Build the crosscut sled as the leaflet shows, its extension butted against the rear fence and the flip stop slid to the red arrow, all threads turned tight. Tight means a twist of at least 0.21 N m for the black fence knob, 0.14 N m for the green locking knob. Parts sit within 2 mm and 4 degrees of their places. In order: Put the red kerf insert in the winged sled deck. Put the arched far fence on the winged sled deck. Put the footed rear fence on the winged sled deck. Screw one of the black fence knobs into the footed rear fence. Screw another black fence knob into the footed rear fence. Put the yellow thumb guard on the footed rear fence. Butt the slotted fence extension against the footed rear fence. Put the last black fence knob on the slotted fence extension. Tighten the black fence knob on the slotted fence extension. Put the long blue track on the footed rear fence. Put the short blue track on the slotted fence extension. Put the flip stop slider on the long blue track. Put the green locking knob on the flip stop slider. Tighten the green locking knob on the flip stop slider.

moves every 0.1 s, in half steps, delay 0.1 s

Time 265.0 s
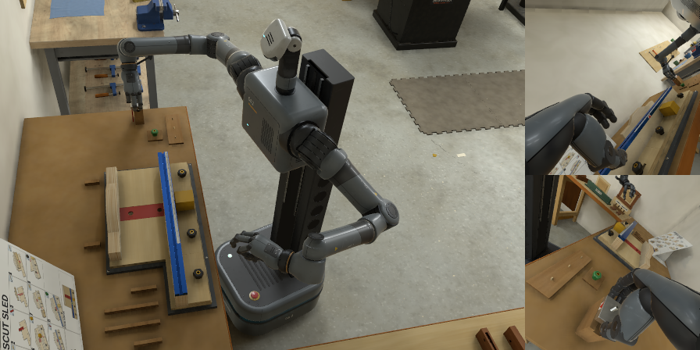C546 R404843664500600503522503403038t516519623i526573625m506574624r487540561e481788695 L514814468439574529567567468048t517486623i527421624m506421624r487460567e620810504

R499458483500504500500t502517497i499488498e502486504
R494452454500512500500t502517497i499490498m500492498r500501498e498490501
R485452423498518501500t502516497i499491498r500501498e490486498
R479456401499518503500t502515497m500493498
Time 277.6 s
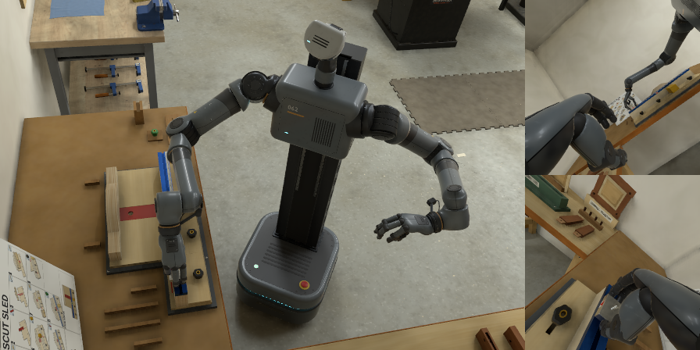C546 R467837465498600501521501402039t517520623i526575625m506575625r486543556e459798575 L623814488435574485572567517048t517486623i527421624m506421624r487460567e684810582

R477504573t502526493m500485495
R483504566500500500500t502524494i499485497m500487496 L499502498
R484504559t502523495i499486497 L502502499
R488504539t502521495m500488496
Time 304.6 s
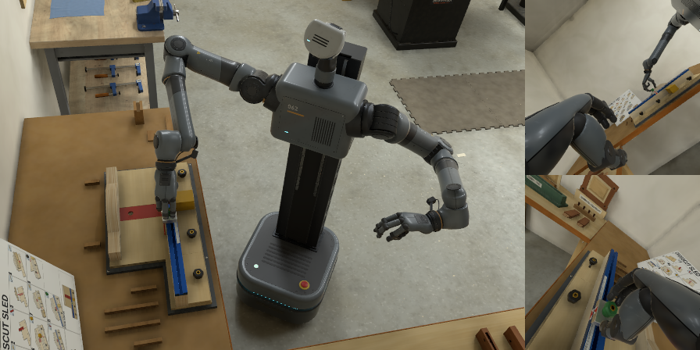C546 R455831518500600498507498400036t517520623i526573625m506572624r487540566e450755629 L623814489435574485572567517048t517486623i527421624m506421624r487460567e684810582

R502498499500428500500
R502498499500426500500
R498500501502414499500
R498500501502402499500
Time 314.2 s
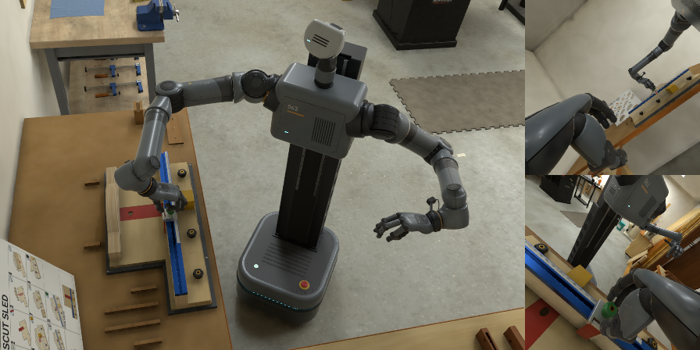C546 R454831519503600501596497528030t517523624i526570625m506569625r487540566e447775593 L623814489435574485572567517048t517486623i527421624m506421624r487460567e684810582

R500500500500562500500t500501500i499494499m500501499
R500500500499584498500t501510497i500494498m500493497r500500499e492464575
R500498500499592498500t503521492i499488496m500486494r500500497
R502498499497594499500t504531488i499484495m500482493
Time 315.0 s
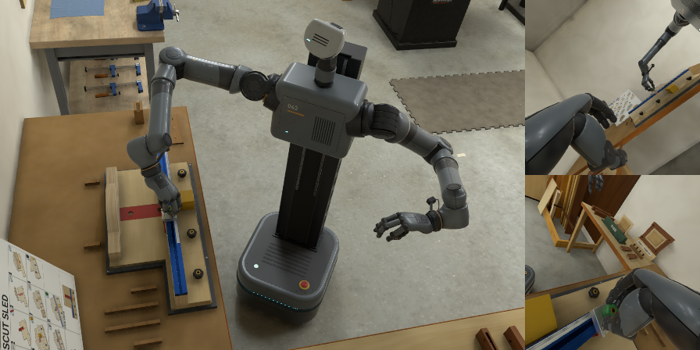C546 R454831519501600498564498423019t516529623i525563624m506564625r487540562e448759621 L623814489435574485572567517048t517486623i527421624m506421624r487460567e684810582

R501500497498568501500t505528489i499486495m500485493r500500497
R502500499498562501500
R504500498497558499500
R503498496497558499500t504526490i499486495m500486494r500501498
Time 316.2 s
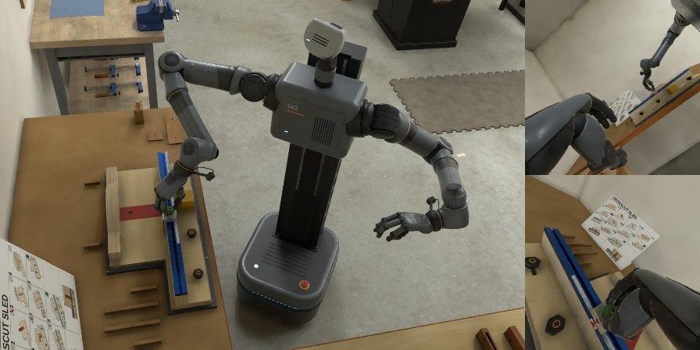C546 R455831518498600498417498444019t516529623i525563624m506564625r486543556e446768618 L623814489435574485572567517048t517486623i527421624m506421624r487460567e684810582

R501498497502580499500
R501498497503542501500
R502498499503512501500
Rt504522492i499489496m500488495
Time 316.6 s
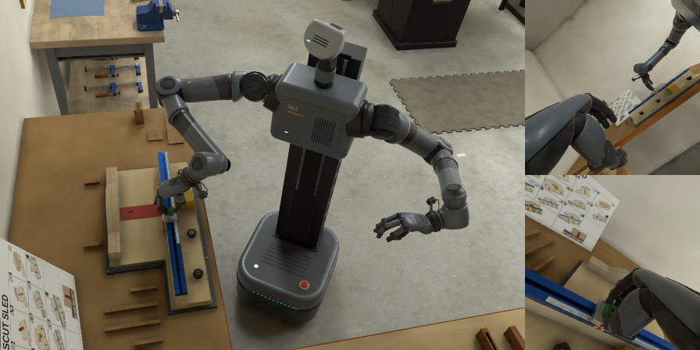C546 R455831517497600499400497494019t516529623i525563624m506564625r486543556e446779603 L623814488435574485572567517048t517486623i527421624m506421624r487460567e684810582

R501500502500500500500t504519494i499490497m500490496
hold
R500498500t502512497i500494498m500494498
R500498500500498500500t500502500i500499500m500499500
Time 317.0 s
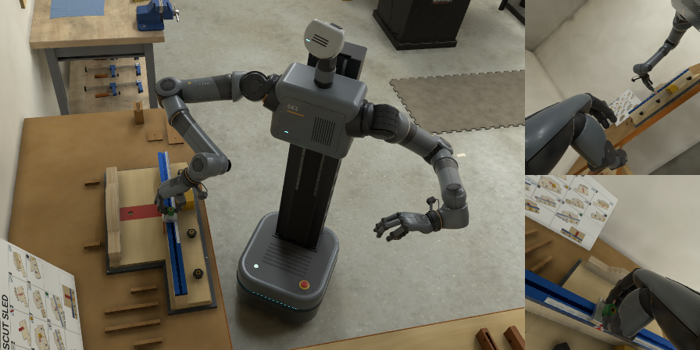C546 R455831517497600499400497495019t517528623i525563625m506564625r486543556e446780603 L623814489435574485572567517048t517486623i527421624m506421624r487460567e684810582

R498498501500490500500t499500500i500501500m500501500
R498500501500474500500t499499500i500501500m500502500
R501500502500454500500t500499500i500502500m500502500
R499498503501424502500t500498500i500502500m500502500
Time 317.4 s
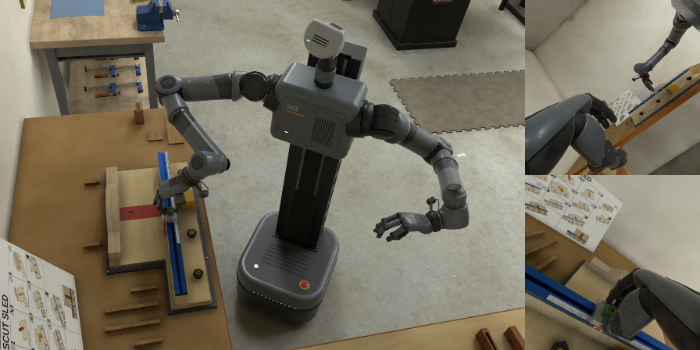C546 R455831517497600499401497486023t517526624i525565625m506566625r486543556e446778606 L623814488435574485572567517048t517486623i527421624m506421624r487460567e684810582

R500500504501402502500t500494500i501507500m500506500r500499503
R501500506500396500500t500494500r500499505
R501498506500398500500r500499505
R500498504499406498500t500499500r500499506
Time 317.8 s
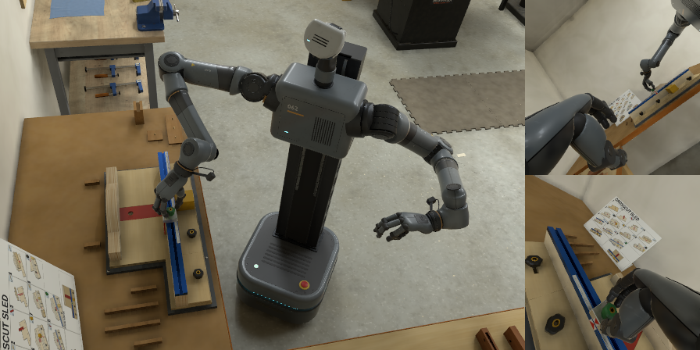C546 R455831517498600499431497428033t517521624i526571625m506571625r487542559e447764622 L623814489435574485572567517048t517486623i527421624m506421624r487460567e684810582

R499500503499416498500t500501500m500500499r500499505
R496500502499426498500r500499504
R494498501499434498500
R494498501500438500500r500500501
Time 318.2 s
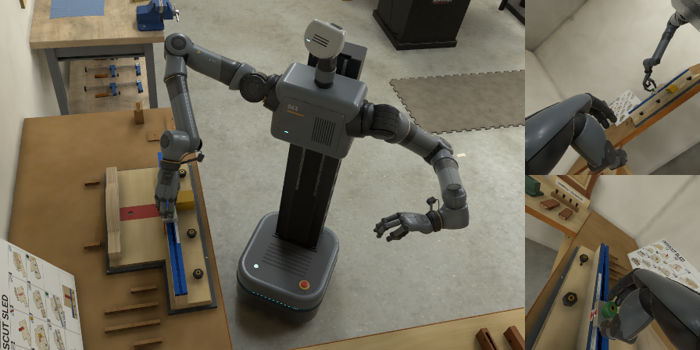C546 R455831518499600498490498401035t517520624i526572625m506572624r487541565e451753629 L623814489435574485572567517048t517486623i527421624m506421624r487460567e684810582

R496498502501440502500r500500501
R501500502500436500500
R501500502500434500500
R500498500500428500500e485536463
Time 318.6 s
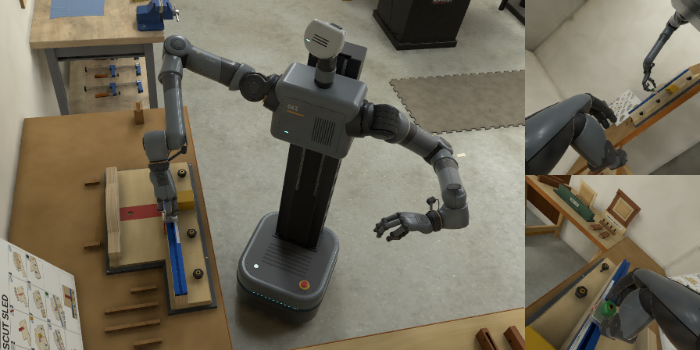C546 R454831519500600498530498405035t517521624i526572625m506572624r487540566e450755626 L623814489435574485572567517048t517486623i527421624m506421624r487460567e684810582

R498500501502414499500
R498500501503400501500
R499502503503394501500e489564412
R499502503503394501500
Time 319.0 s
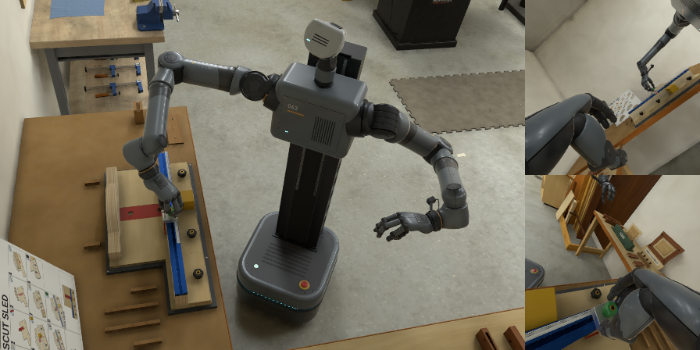C546 R454830519502600498579497439035t517521624i526572625m506572624r487540567e446766615 L623814489435574485572567517048t517486623i527421624m506421624r487460567e684810582

R498502501503394501500
R499502503504404503500e512530414
R499502503504444503500
hold
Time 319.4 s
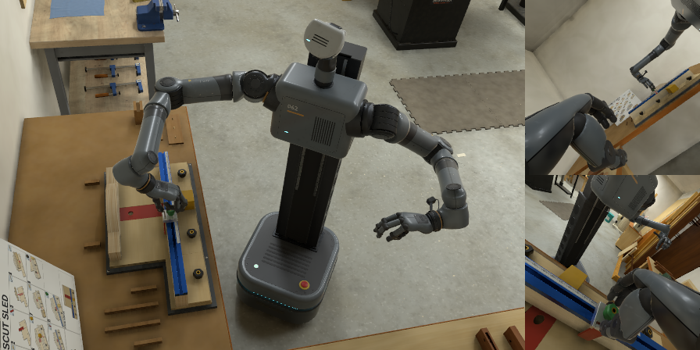C546 R454831519503600499597497523035t517521624i526572625m506573624r487540567e447775595 L623814489435574485572567517048t517486623i527421624m506421624r487460567e684810583

hold
hold
hold
R499500498500498500500
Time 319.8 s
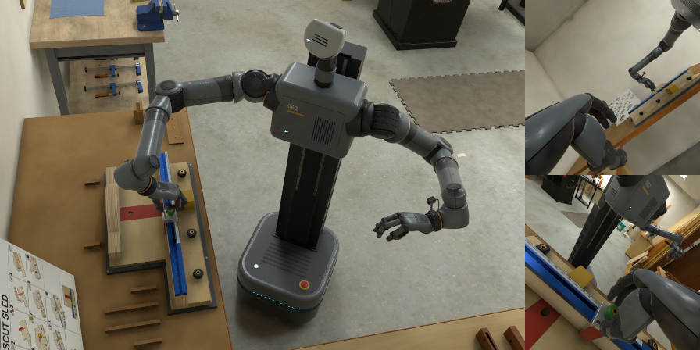C546 R453831519503600501595497530035t517521624i526572625m506573624r487540567e447776593 L623814489435574485572567517048t517486623i527421624m506421624r487460567e684810582

R500500500
hold
R500500500t500503500i500496500m500497500
R504500494501504502500t500509500i499490500m500492500
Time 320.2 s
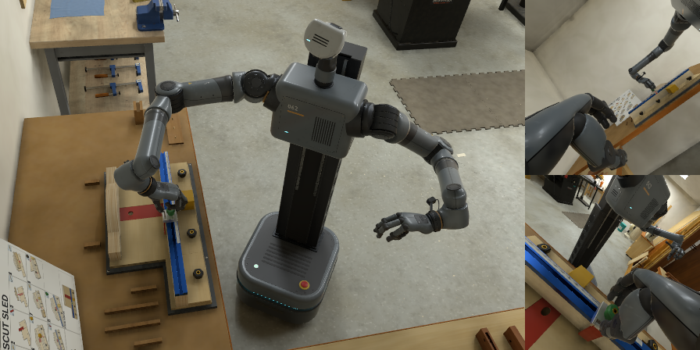C546 R453831519503600501595497531035t517521624i526572625m506573624r487540567e447776593 L623814489435574485572567517048t517486623i527421624m506421624r487460567e684810582

R506502490501510502500t500512500i499488500m500489500
R505502493500522500500t500502499i500499499m500500499
R502500499500540500500t501509497i500498498m500498498r500500498
R499500503500566500500t502520493i500494497m500493496r500500497
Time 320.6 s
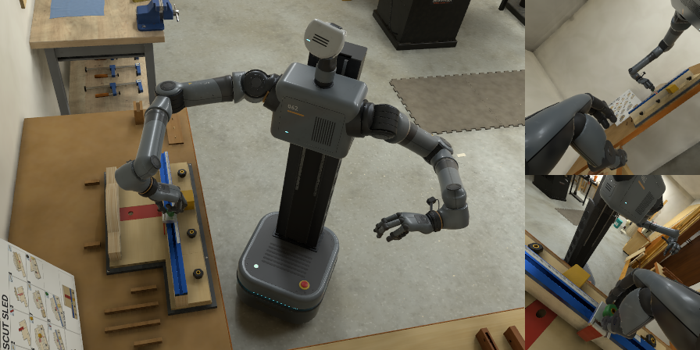C546 R454831518502600501598498522022t517527624i525564625m506567625r487540567e447776594 L623814488435574485572567517048t517486623i527421624m506421624r487460567e684810582

R499500503499584498500t503528489i499488496m500488495e489464579
R501498502497592499500t503525490m500487495r500500497
R503496501497594499500t503526490i499485495m500484494r500500497
R502496499497594499500m500483494
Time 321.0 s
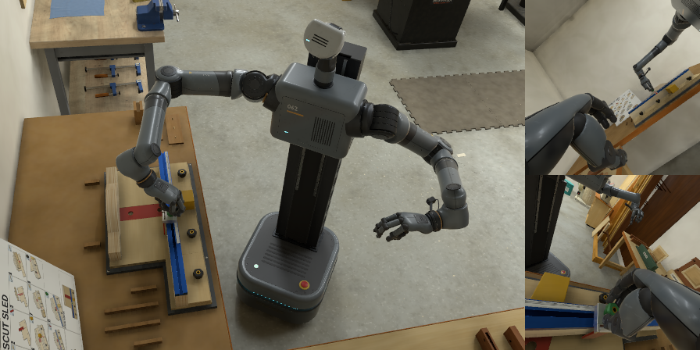C546 R455831518502600500593498464018t517531622i525564624m506568624r487540564e446769609 L623814489435574485572567517048t517486623i527421624m506421624r487460567e684810582

R500498500497592499500r500500497
R498498501498582501500i499487496m500484494
R498500501498570501500
R500500500498566501500r500501497
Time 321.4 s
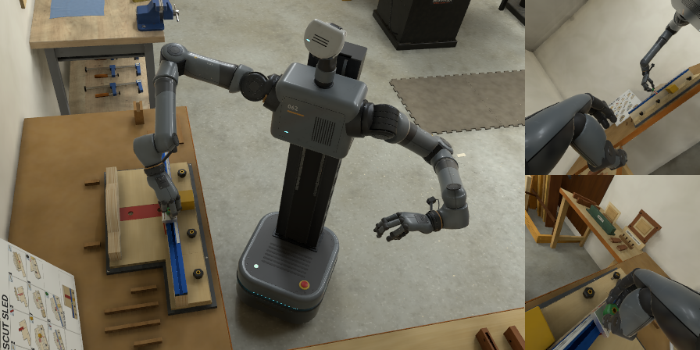C546 R455831518501600499550499414018t517531622i525563624m506567624r487541560e448758623 L623814489435574485572567517048t517486623i527421624m506421624r487460567e684810582

R500500500498564501500
R500500500497562499500
R501500502497560499500
R500500500500564500500r500501499
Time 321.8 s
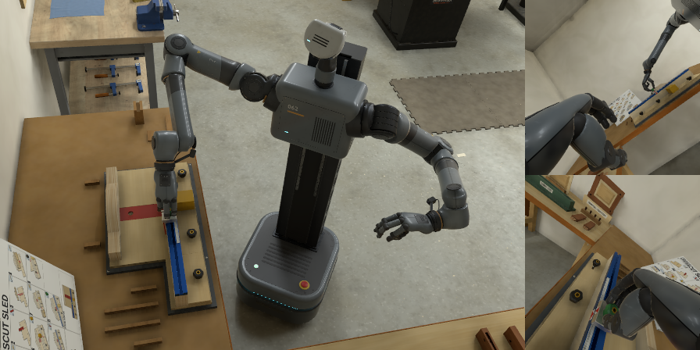C546 R455831518500600498503498400018t517531622i525563624m506568624r487541557e451753628 L623814489435574485572567517048t517486623i527421624m506421624r487460567e684810582

R499500498500570500500
R501500497498578501500
R499500498498588501500
R498500496497594499500e479566446
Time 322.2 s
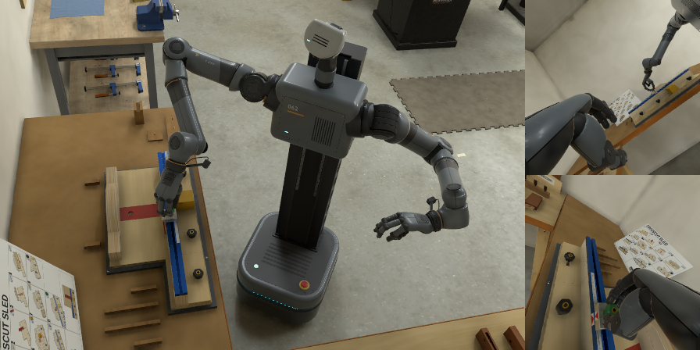C546 R455831518498600499452498412018t517531622i525563624m506567624r486542556e449758626 L623814489435574485572567517048t517486623i527421624m506421624r487460567e684810582

R498500496498594501500
R497500499500594500500
R497500499500594500500
R500498500501568502500
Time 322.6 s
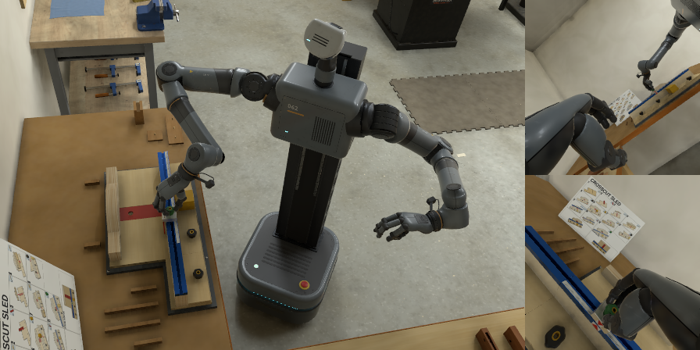C546 R455831517498600498410497457018t517531622i525563624m506567624r486542556e446773612 L623814489435574485572567517048t517486623i527421624m506421624r487460567e684810582

R502498499503530501500
hold
hold
hold
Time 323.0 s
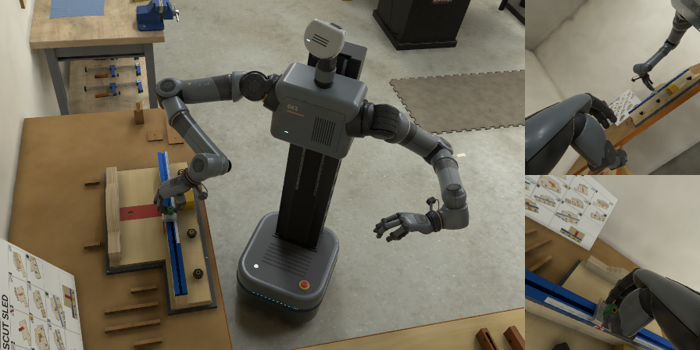C546 R455831517497600500400497496018t517531622i525563624m506567624r486542556e446780603 L623814488435574485572567517048t517486623i527421624m506421624r487460567e684810582

hold
hold
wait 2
R500496500499498498500t502519494i499491498m500488496
R499496498499494498500t501506499i500497500m500496499
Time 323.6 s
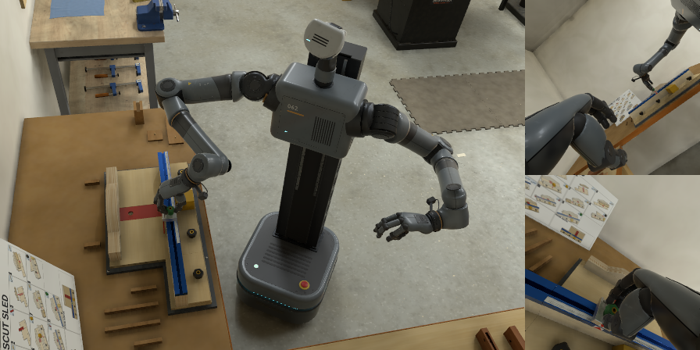C546 R455831517497600500400497495018t517531622i525563624m506567624r486542556e446780603 L623814489435574485572567517048t517486623i527421624m506421624r487460567e684810582

R500496500500480500500t500499500i500501500m500501500e496482520
R501498502500462500500t500499500
R501498502498434501500t500499499i500502499m500502499
R501498502498408501500t500498500i500502500m500502500
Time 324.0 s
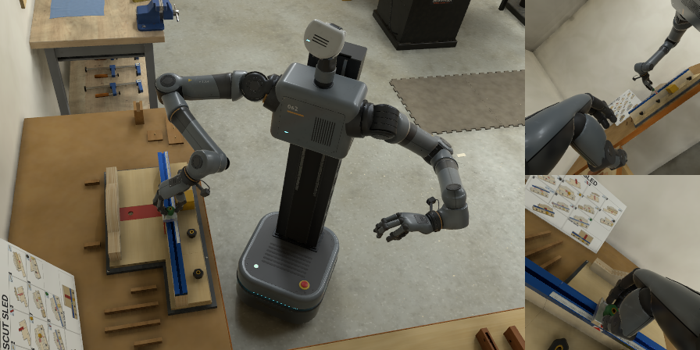C546 R455830517498600500401498484022t517528623i525564625m506568625r486542556e446777607 L623814488435574485572567517048t517486623i527421624m506421624r487460567e684810582

R502500504500396500500t500494500i501506500m500506500r500499502
R501500506500394500500t499493500i501506500m500504500r500499505
R500498504500402500500t499493500i500505500m500502500r500498508
R499500503500414500500t500497500m500499500
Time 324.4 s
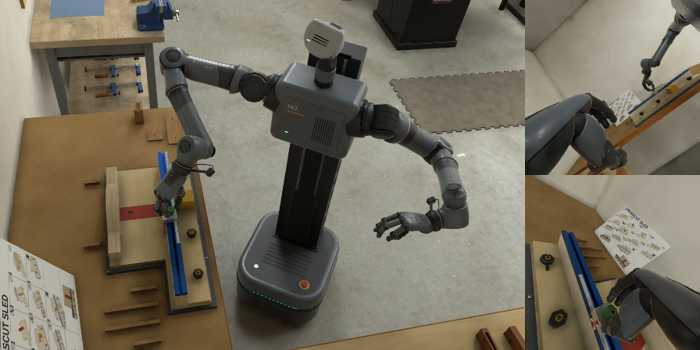C546 R455830517498600499442498419032t517523623i526569624m506573624r487542558e448760624 L623814489435574485572567517048t517486623i527421624m506421624r487460567e684810582

R497500499499422498500t500500501r500499505
R497498499497432499500r500500503
R496498500497438499500
R496500502500442500500
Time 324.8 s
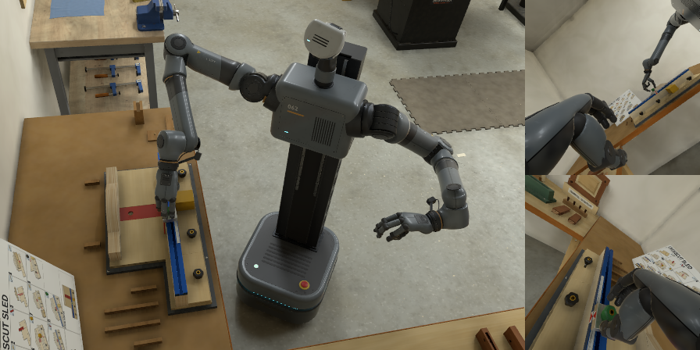C546 R455830518500600498498498400035t517520624i526572624m506573624r487540566e451753628 L623814489435574485572567517048t517486623i527421624m506421624r487460567e684810582

R498500501500438500500
R500500500500434500500i500501501
R502500499500430500500e485532465
R500500500503418501500
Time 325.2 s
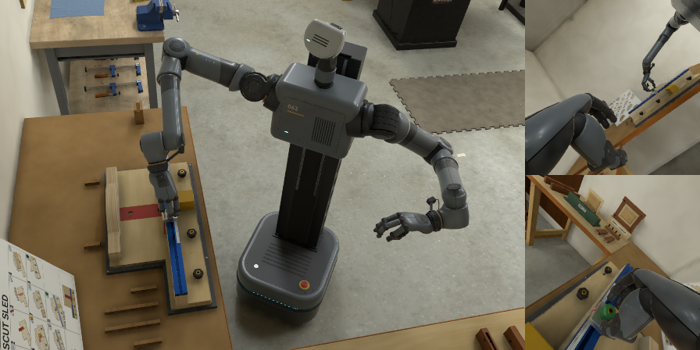C546 R455830518501600497544497410035t517521624i526572624m506572624r487540566e449756625 L623814489435574485572567517048t517486623i527421624m506421624r487460567e684810582

R498500501503404501500
R497502499502396499500e490566414
R497502499503392501500
R500502500502394504500
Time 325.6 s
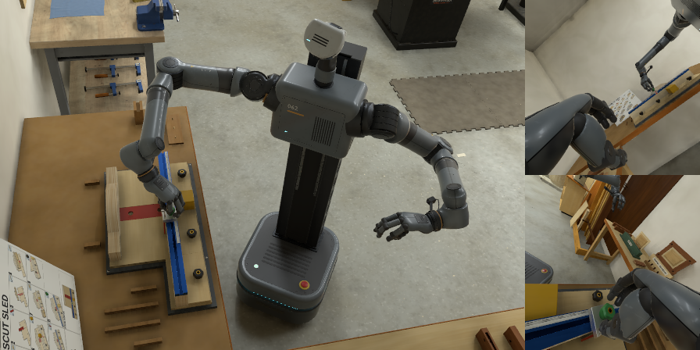C546 R454830518503600498591496459035t517521624i526573625m506572624r487540566e446768611 L623814489435574485572567517048t517486623i527421624m506421624r487460567e684810582

R500502500502398504500e513534407
R498502501504430503500
R498500501503472501500
hold
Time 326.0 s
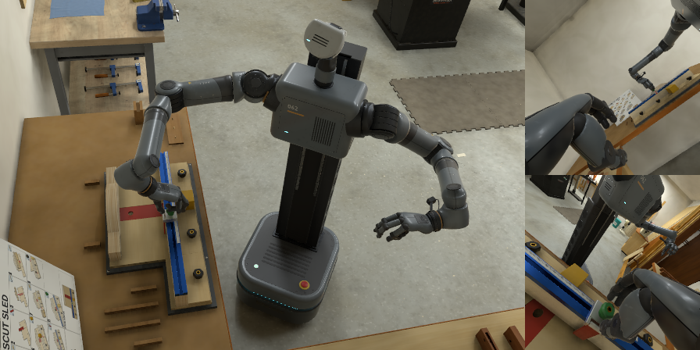C546 R454830517503600499596497528035t517521624i526573625m506572624r487540566e447776593 L623814488435574485572567517048t517486623i527421624m506421624r487460567e684810583

hold
hold
hold
hold
